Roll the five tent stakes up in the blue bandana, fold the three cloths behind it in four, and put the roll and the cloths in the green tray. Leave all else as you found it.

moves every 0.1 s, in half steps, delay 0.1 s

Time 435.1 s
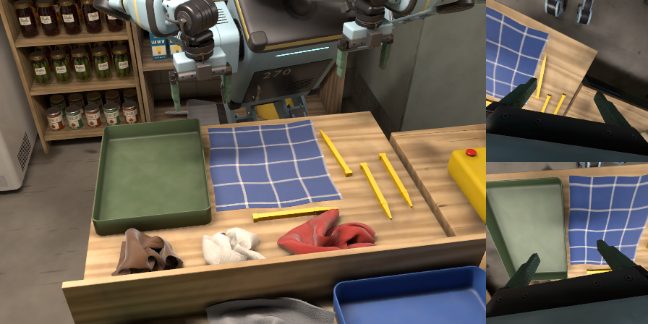C538 R472656508500600500595500531110e417610562 L571653544500600499595500531110e635617583

hold
E500493
E500476
E500449
E500420
E498394
E449420
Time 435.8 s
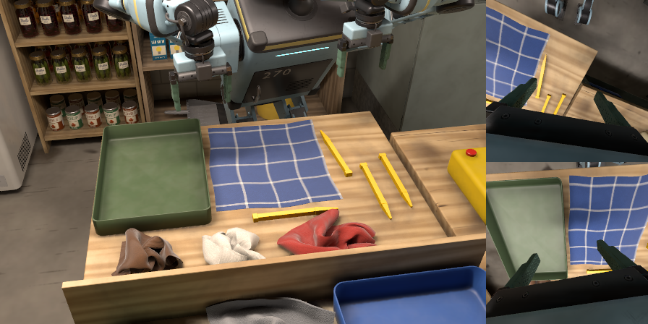C538 R472656508500600500595500531110e417610562 L571653544500600499595500531110e635617583

E396454
E354484
E371529
E419581
E464618
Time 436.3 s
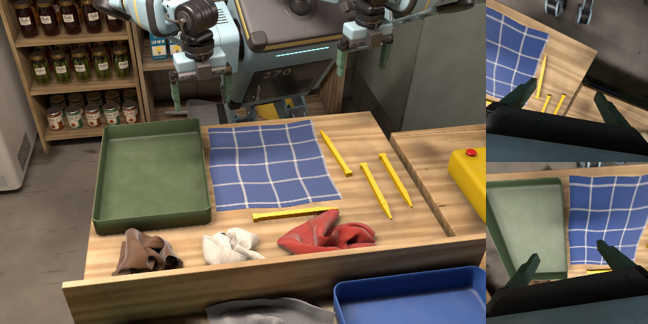C538 R472656508500600500595500531110e417610562 L571653544500600499595500531110e635617583

E488626
E497613
E499589
E500559
hold
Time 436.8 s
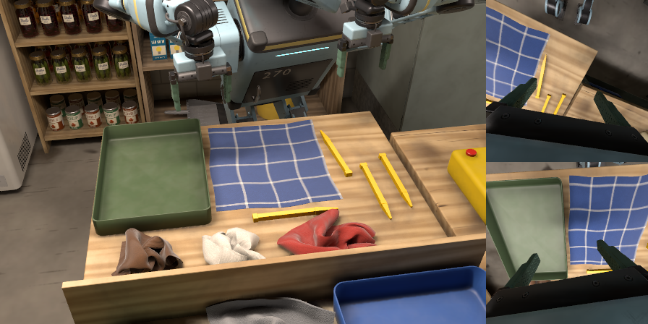C538 R472656508500600500595500531110e417610562 L571653544500600499595500531110e635617583

hold
hold
hold
hold
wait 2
R500496500 L500496500e501508493
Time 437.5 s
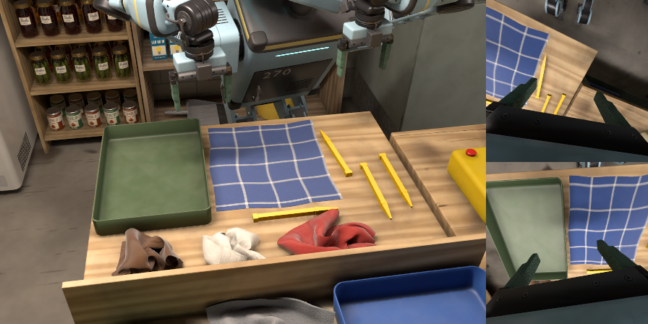C538 R472656508500600500595500531110e417610562 L571653544500600499595500531110e635617583

R499484501e502482504 L499484501e499518480
R499468501e502466507 L499468501e498518473
R501454501e504454507 L500454500e494508475
R501446501499500499500e506450508 L501446501499500499500e489496479
R500448500e504452507 L500448500e488490486
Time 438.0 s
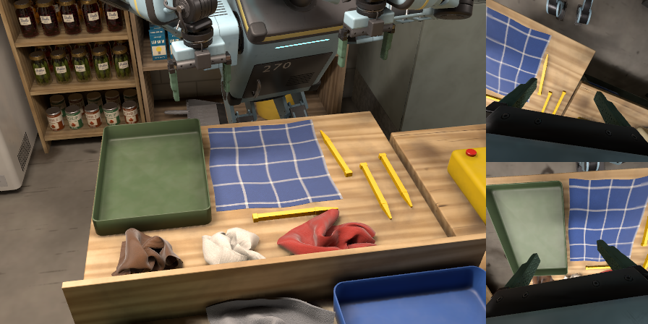C538 R472646508501600499595499531110e418600564 L571643544501600499595500531110e633620578

R500454500e504454504 L500454500e490484490
R500458500e506456503 L500458500e493480493
R500460500e504458501 L500462500e494474497
R500462500e504458501 L500462500e497466503
R500464500e504458501 L500464497e499462504
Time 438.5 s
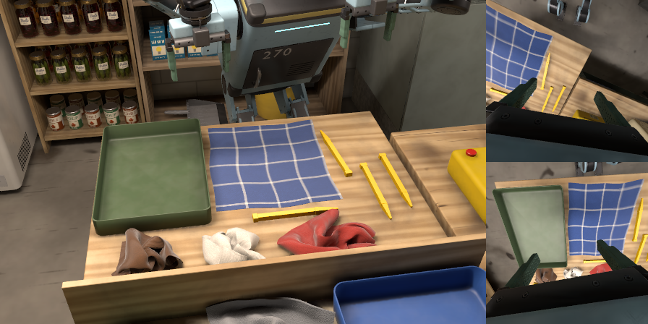C538 R472634508501600499595499531110e419588565 L571631544501600499595500531110e631613576

R500474497501500501500e503460500 L500474497501500501500e500466506
Re503478497
L501500499
hold
hold
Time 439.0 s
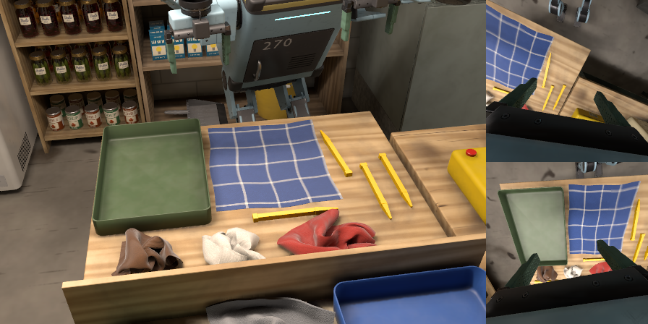C538 R472631508500600500595500531110e419583565 L571628543500600499595500531110e631609577

hold
E501500
E514498
R500500500 E539495
E572491
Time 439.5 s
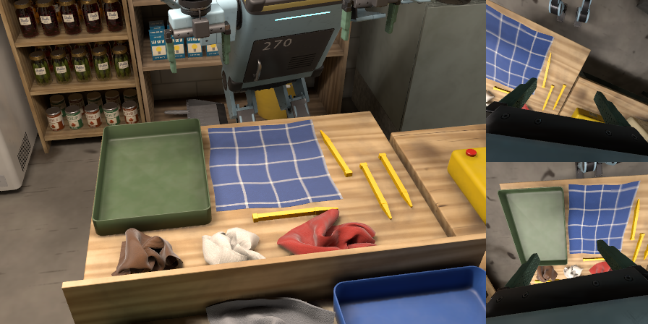C538 R472631508500600500595500531110e419583565 L571628544500600499595500531110e631609577

E604487
E629484
E642483
E644483
E632484
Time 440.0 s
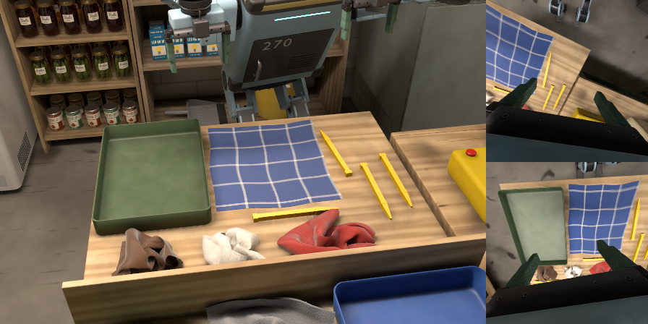C538 R472631508500600500595500531110e419583565 L571628544500600499595500531110e631609577

E610486
E578490
hold
hold
hold
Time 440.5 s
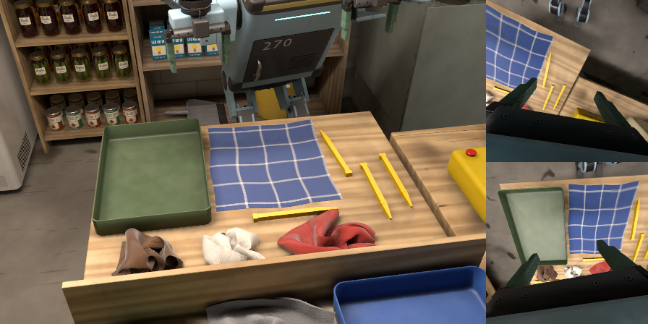C538 R472631508500600500595500531110e419583565 L571628544500600499595500531110e631609577

hold
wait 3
B501499499
B503495496
B508488491
B512481485
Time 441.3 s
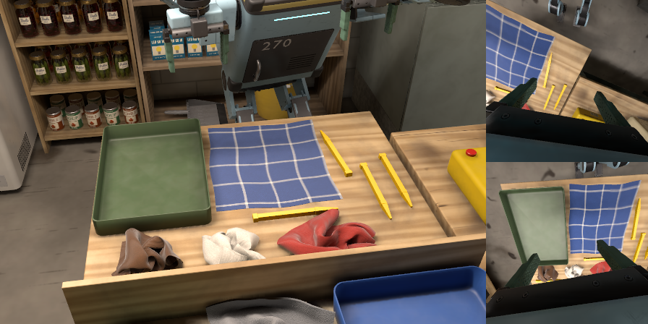C538 R470631507500600500595500531110e418583565 L570628542500600499595500531110e630609576

B516475481
B519470478
B521467475
B521466474
B521466474
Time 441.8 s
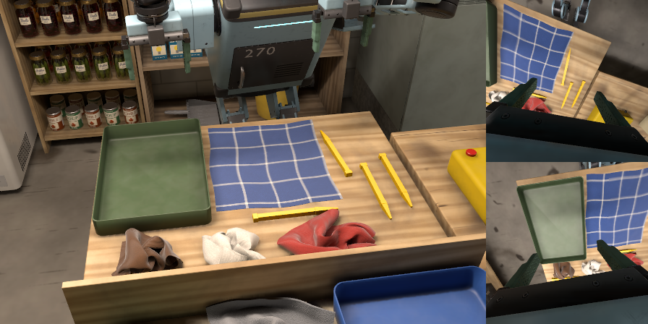C538 R444631497500600500598500522110e398583559 L547628523500600499598500522110e610609550

B520468476
B518472478
B515477482
B511483487
B506490492
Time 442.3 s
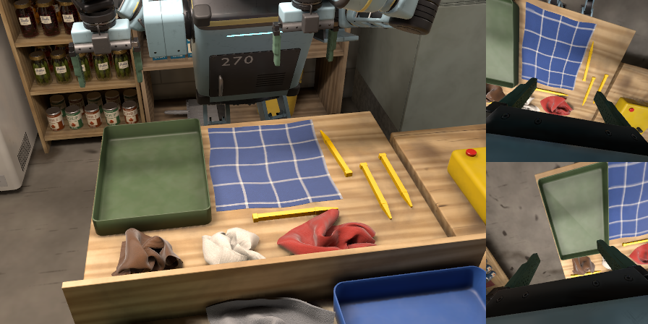C538 R422631490501600500599499514110e381583556 L527628508500600499599500514110e592609531

hold
hold
hold
hold
hold
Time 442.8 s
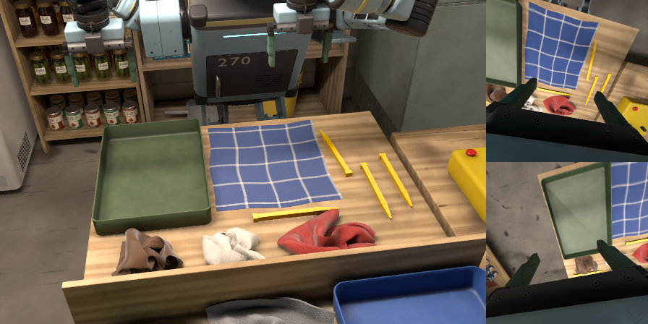C538 R422631491500600500599500514110e380583556 L526628508500600499599500514110e591609530

hold
hold
hold
hold
L496502501502498502500
L494504503503498506500
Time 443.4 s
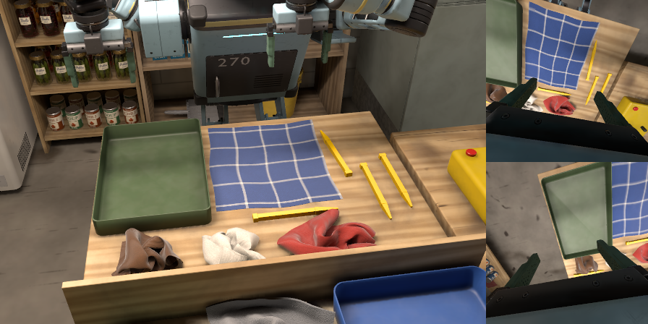C538 R421631491500600500599500514110e380583556 L526628508500600500599500514110e591609530

L489506505505496509500
L485506508507492511500e506504501
L479508509510490516500e508506501
L474508511513490520500e512510502
L472508514515488522500e510514499
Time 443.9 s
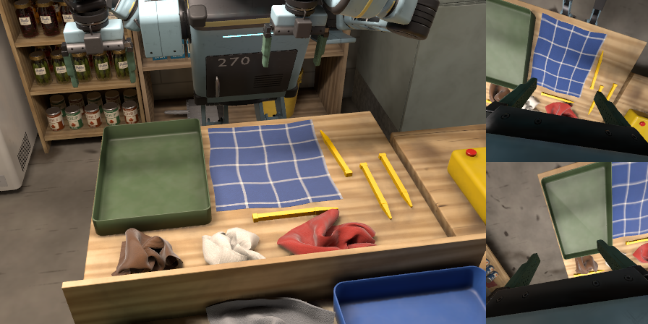C538 R421631491500600500599500514110e380583556 L521630510489599506597510520110e592610530

L467504518519484523500e510516499
L463502519523480525500e512518500
L461498519526478528500e516524500
L459492521530476530500e514522500
L459488521534474533500e520524503
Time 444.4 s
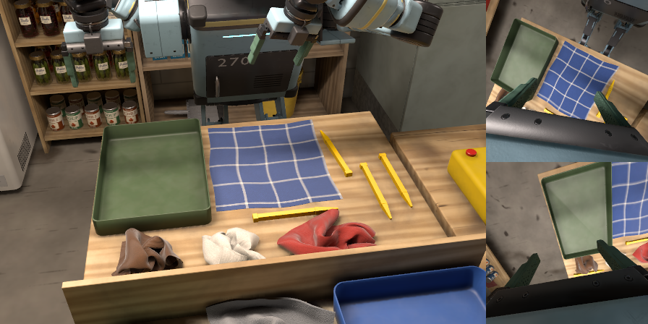C538 R421631491500600500599500514110e380583556 L512630515463591521588526541110e595615530

L457478518538470533500e520526503
L457472516546468535500e520532503
L460464511552466533500e520532503
L463456505556464534500e522532505
L468446498560464535500e523532507
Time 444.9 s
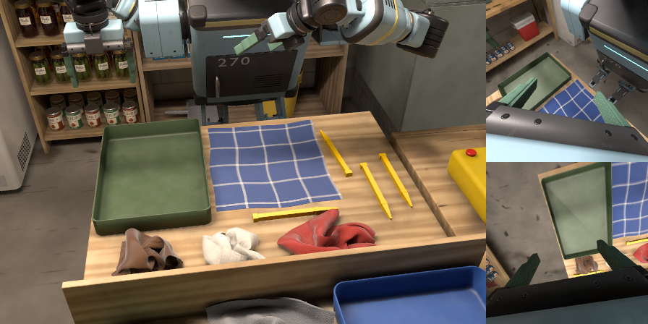C538 R421631491500600500599500514110e380583556 L499621519426557537558523578110e601624531

L476444485568464534500e521534507
L482438471574462532500e523536509
L490438458578462531500e521538509
L502440444582464532500e521536511
L514446429588466532500e526536516
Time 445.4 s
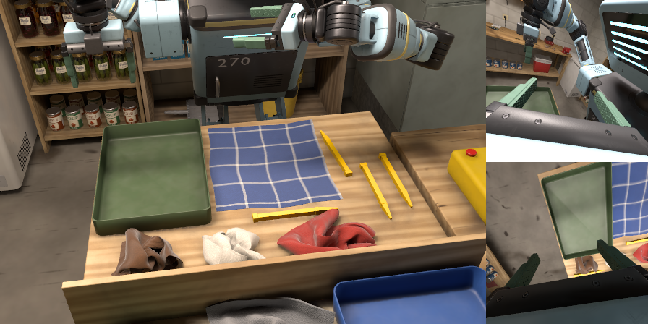C538 R421631491501600500599500514110e380583556 L495607512405511531528479594110e606631533

L524458414592466533500
L534470402596466534500
L543482393598468534500
L550502388600470534500
L554520384600472534500
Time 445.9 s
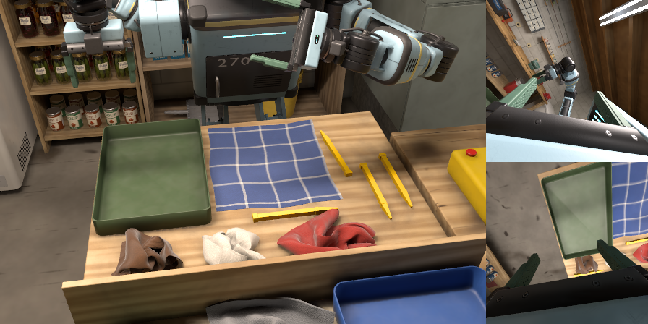C538 R421631491500600500599500514110e380583556 L506598483407467483523413543110e613643538

L558538387602474534500
L559556391602474536500
L554570402600474536500
L549584412598474534500
L542594427597474532500e500500500
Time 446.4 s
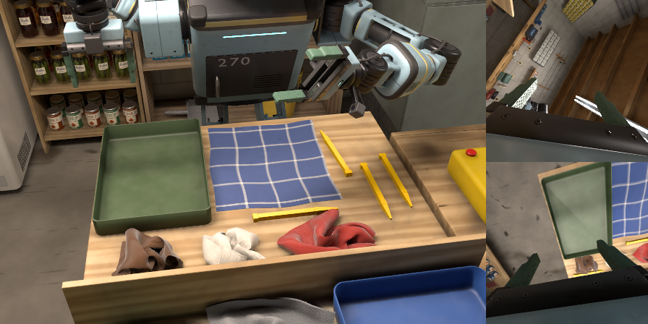C538 R421631491500600500599500514110e380583556 L521614455427480434553422466110e616645541

L536600444595472529500e496500497
L527604463593472527500e493492493
L523602481589472524500e495482493
L521602497584472520500e491480491
L521594511579472513500e491478491
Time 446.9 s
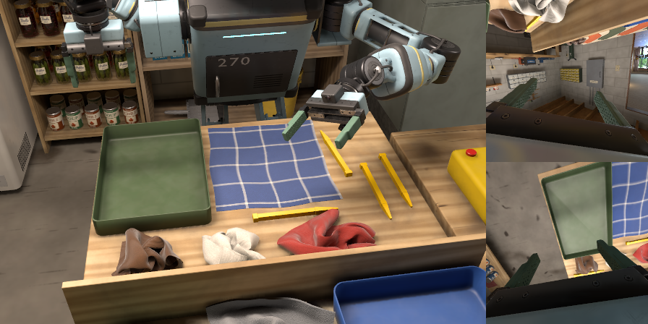C538 R421631491500600500599500514110e380583556 L529642446447529420579483441110e615643539

L523590523578470509500e491478491
L530580532572470504500e493480493
L537570539565470499500e495480495
L544562544557472496500
L550554547553474493500
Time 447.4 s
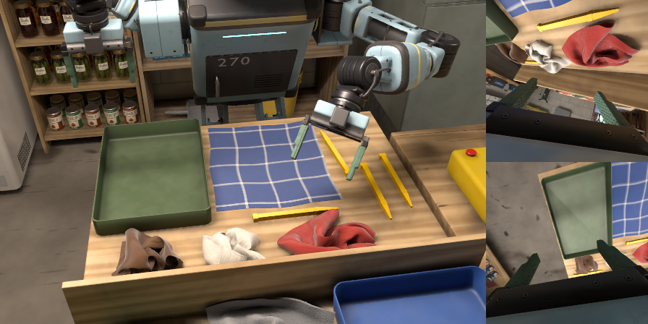C538 R421631491500600500599500514110e380583556 L537663455465573441593518467110e613638538

L556546546548476488500
L558536544544478488500
L561528543538478487500
L561522543534480487500e509500507
L561518541532484488500e509502507
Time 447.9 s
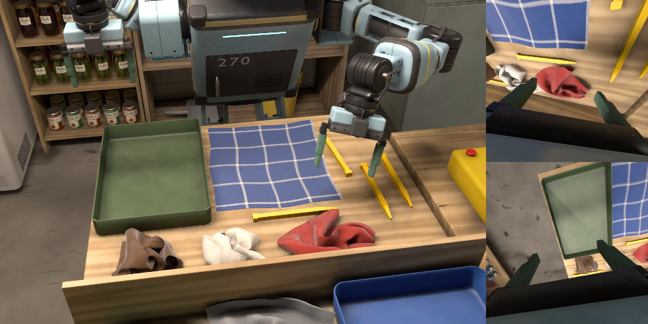C538 R421631491500600500599500514110e380583556 L553672468484593469599516495110e615636539

L560514537528486488500e511504510
L556508532524488489500e509502507
L550508531522490489500e505504505
L545504528519492491500e507502507
L539502526517492492500e507500507
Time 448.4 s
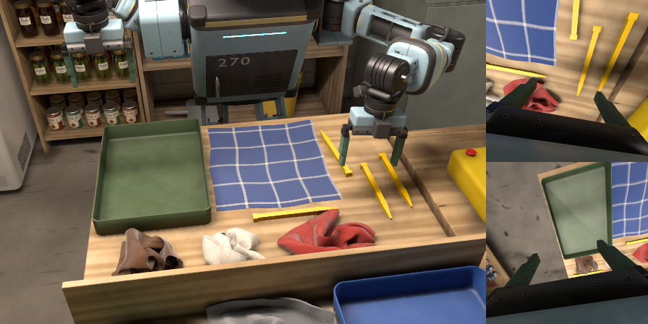C538 R421631491500600500599500514110e380583556 L567674476494599487599507508110e617637541

L533504523515494494500e505504505
L528500518511496495500
L522500513509496495500
L515500510506496497500
L507500507504498499500
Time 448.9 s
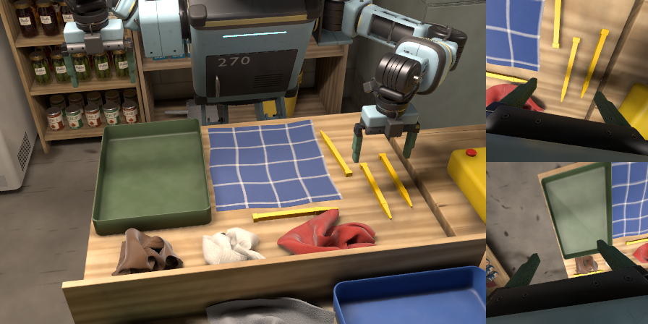C538 R421631491500600500599500514110e380583556 L575675481500600499599501514110e619637543

hold
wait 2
R498500500
R494500501
R490498501498500500500
R484498502496500497500
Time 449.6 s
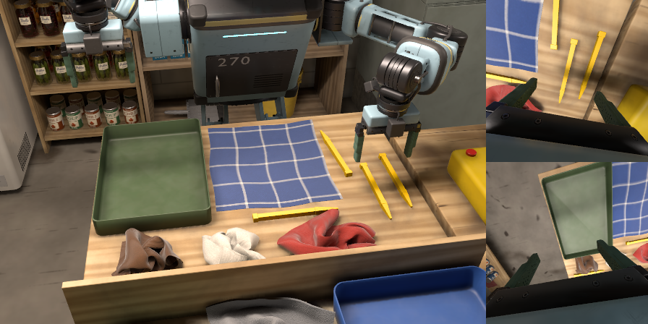C538 R421631491500600500599500514110e379584557 L575675482500600500599500514110e619637543

R475498503496500497500
R469498504496500497500e483512520
R465496505494500497500e480514526
R461498507495500495500e474520527
R456500508495498495500e470524528
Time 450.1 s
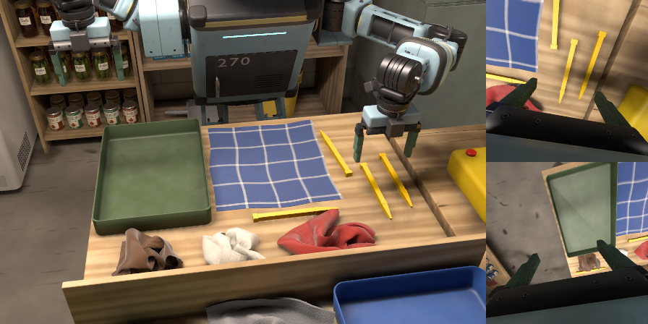C538 R413630492503600495599497514110e373588562 L575675482500600500599500514110e619637543

R452506510493498495500e468530530
R452508510493498493500e466538530
R452512510493496493500e466542528
R454516508493494493500e468546528
R458520508491492491500e468552524
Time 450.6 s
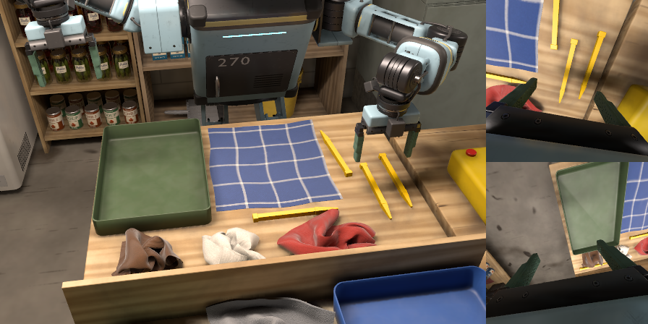C538 R400632494510599488598492517110e364598570 L575675482500600500599500514110e619637543

R463526507491490491500e469560520
R467530504491488491500e472564514
R476534499491486491500e475568509
R487536494489482490500e480568501
R497540492489480490500
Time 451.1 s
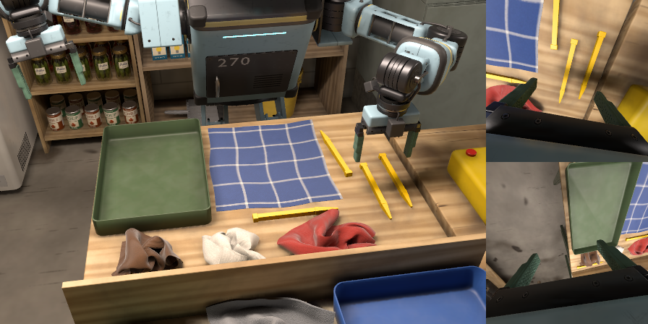C538 R392638495520596482595486527110e358613574 L575675482500600500599500514110e619637543

R508540485489476492500
R521536479489474492500
R534534474487472494500e500572468
R547530470484468496500e507578450
R558526464484464496500e516570440
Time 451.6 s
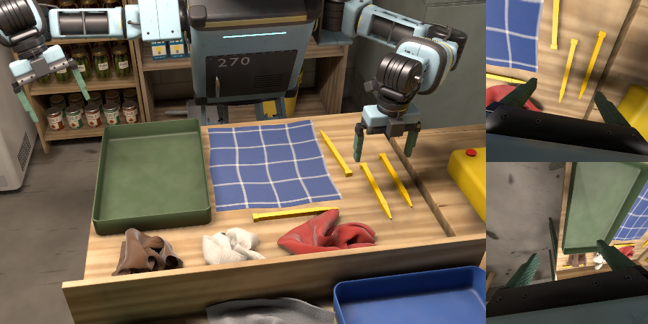C538 R397649490533591477583483553110e356637565 L575675482500600500599500514110e619637543

R571522455484464496500e523556435
R584528449486464496500e533552424
R593530444491468495500e544548415
R599538441497474494500e552546414
R605544444503476494500e560534413
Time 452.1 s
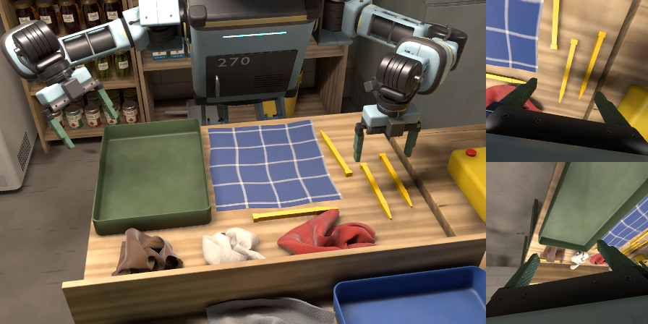C538 R415656478543588478563488577110e363649549 L575675482500600500599500514110e619637543

R614544449504476499500e566524416
R619538454502476502500e572514419
R620532462499476504500e575506424
R621526468497476508500e579496428
R620522476496476512500e582490435
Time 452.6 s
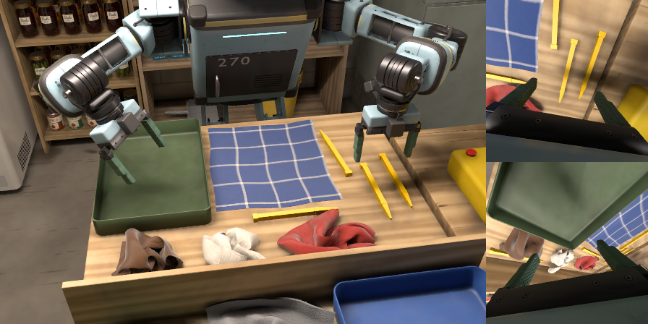C538 R446667465547588491543486589110e382655526 L575675482500600500599500514110e619637543

R619518484494476513500e583484441
R615514490492476515500e584478447
R608510493492476517500e583472455
R600508496490478517500e580468461
R591508498487480518500e577468468
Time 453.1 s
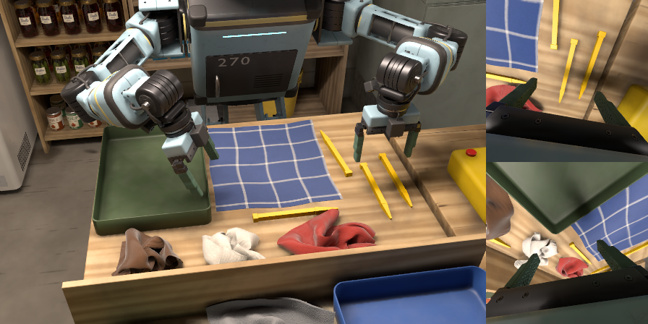C538 R481672461535594496521496598110e409648508 L575675482500600500599500514110e619637543

R583504501487482520500e574468476
R576500502485482518500e569466481
R568502503485484518500e564470487
R560500502485486518500e562468490
R552498501486486516500e555468494
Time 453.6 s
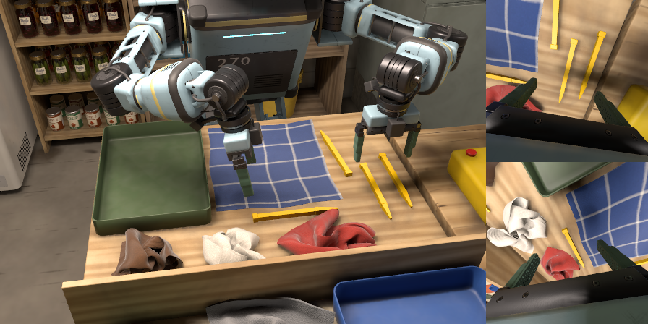C538 R500673461521597490505509599110e425641504 L575675482500600500599500514110e619637543

R544496502486488516500e549470497
R538498501488490514500e542476500
R532496502488492512500e536480501
R526496502490494511500e532482502
R522496501493494509500e526486504
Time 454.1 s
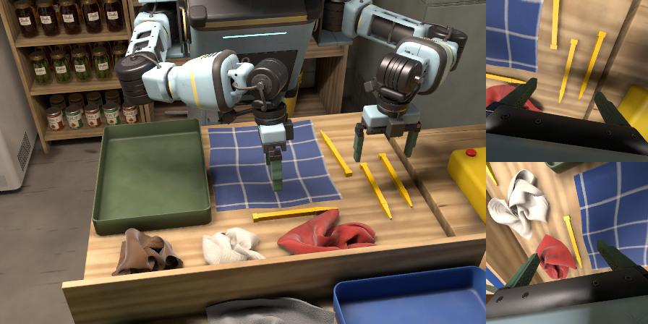C538 R513673462507597478491522597110e440632503 L575675482500600500599500514110e619637543

R516498500493494505500e520488501
R510500499495496503500
hold
R502498500
hold
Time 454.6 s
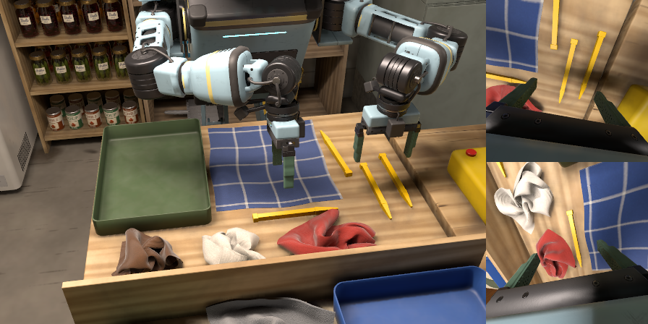C538 R516672462504597475487526596110e443630503 L575675482500600500599500514110e619637543

hold
R500504500500500500480 L500502500500500500482
R504520499506500501500 L500516500
R508536497514500502468 L500532500500500500463
R513544496518500502500 L500538500
R513544496518500502472 L500536500500500500473
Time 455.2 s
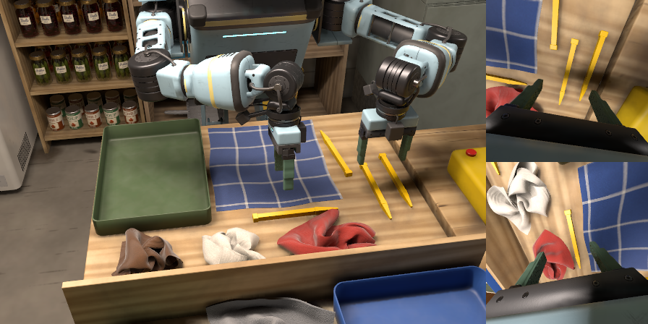C538 R517677461503598481486519597070e448634503 L575679482500600500599500514075e619640543

R510544497516500502500 L500536500
R510542497516500502473 L498536500500500498477
R510542497518500502500 L498538500
R508540499516500504500 L498536500500500500500
R506536499510500503500 L500532502
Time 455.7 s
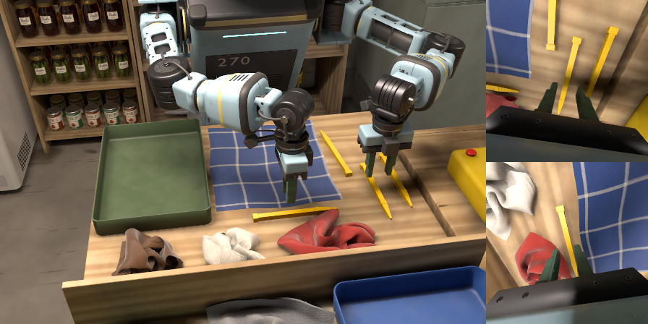C538 R520689460500600497486503599028e458639505 L575689482501600500599499514036e619645544

R504532499 L500528500
R500528498 L500526500
R500528500 L500526500
R500528500 L500526500
R500524500 L500524500
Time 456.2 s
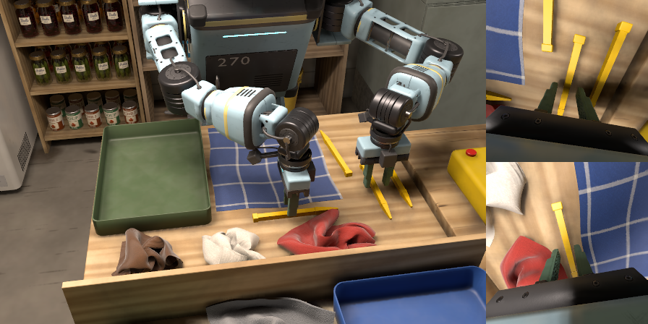C538 R521698460499600500486500599028e460644506 L575697482500600500599500514036e619648544

R500514500
L500504500
R500500500
hold
R500500500500500498472 L500500500500500500464
hold
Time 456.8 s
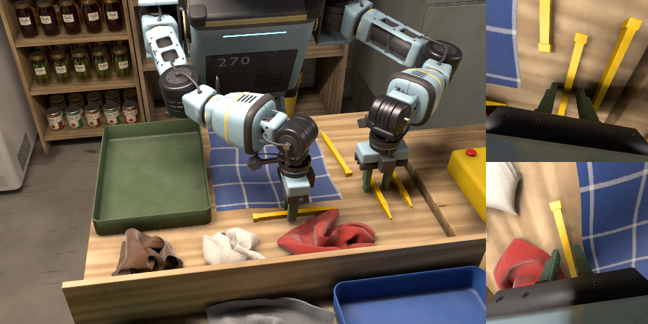C538 R521700460499600500486500599028e460645506 L575700482500600500599500514035e619649544

R500500500500500500500
hold
hold
hold
R500486500 L500482500
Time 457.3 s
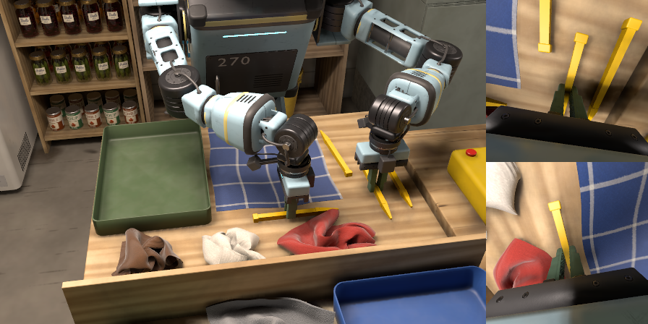C538 R521700460500600500486500599011e460645506 L575700482501600500599499514011e619649544

R500472500 L500466500
R497466504e493476495 L498460502
R495472509 L495466505500502500500e502480498
R492478517 L491474509500514500500
R490484529 L486482514500528500500
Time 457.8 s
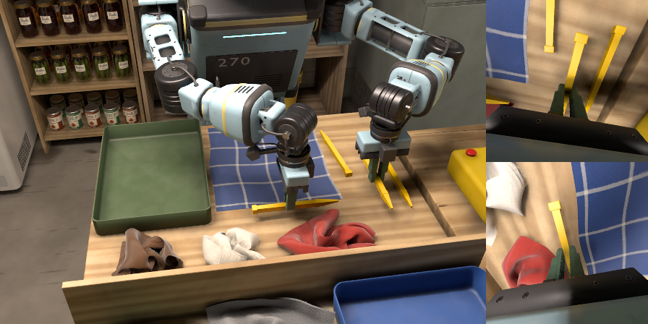C538 R520693462500600500486500599011e457641505 L574691483500600500600500509011e620645544

R487490537 L481490518502534500500
R486492541 L479490519502534500500
R484494540500500500500 L479492519500534500500
R484494540 L479492519500534500500
R486496542 L479492521500534500500
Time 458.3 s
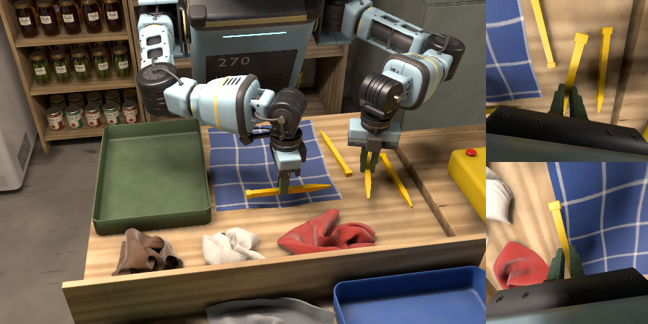C538 R516691473500600499486501599011e446642503 L568688488501600500597499477011e620644544

R486498541 L479494519500534500500
R486502541 L483496518500534500500
R487506539 L484498516500536502500e504494503
R487510537 L486500516500534502500
R487512537e480502499 L486500516500534500500
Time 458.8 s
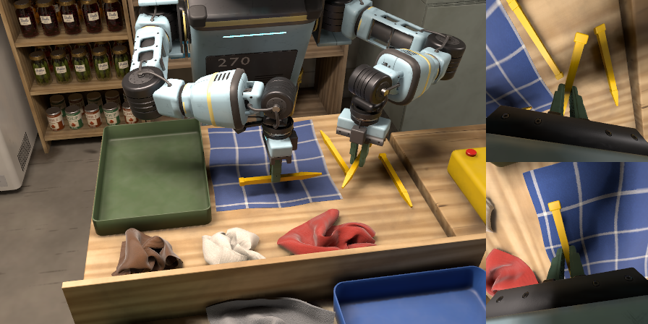C538 R513691484500600500486500599011e439644503 L563688493500600500585500447011e620643544

R487512537 L486498516500534500500
R487510537500500500500 L486498516502534500500
R487512533 L488500514502534500500
R490514529 L488500512500534500500
R493514521 L488500511500530500500
